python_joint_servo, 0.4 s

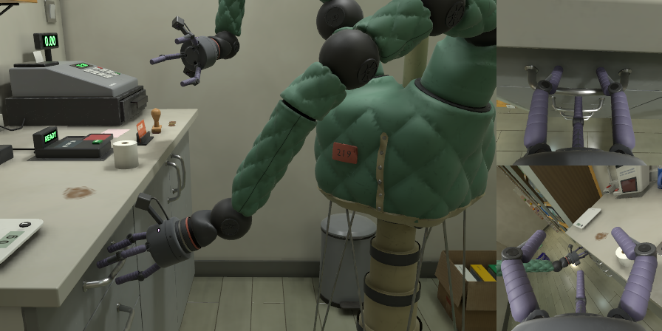R joints 65 4 24 126 96 73 7, 401 -404 384, 95 27 -13, 27 -96 0, 102. L joints -10 87 24 48 142 37 28, 693 -199 37, 66 -65 -38, -48 -75 46, 59. Torso joints 329. Camera 1073 583 466, -66 -70 -28, -73 69 -1
right.servo_j([1.136, 0.062, 0.427, 2.195, 1.672, 1.280, 0.116])
right.gripper.move(0.102)
left.servo_j([-0.171, 1.522, 0.417, 0.834, 2.485, 0.644, 0.489])
left.gripper.move(0.059)
torso.move(0.329)

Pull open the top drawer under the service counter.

left.servo_j([-0.172, 1.524, 0.415, 0.831, 2.486, 0.640, 0.490])
left.gripper.move(0.019)
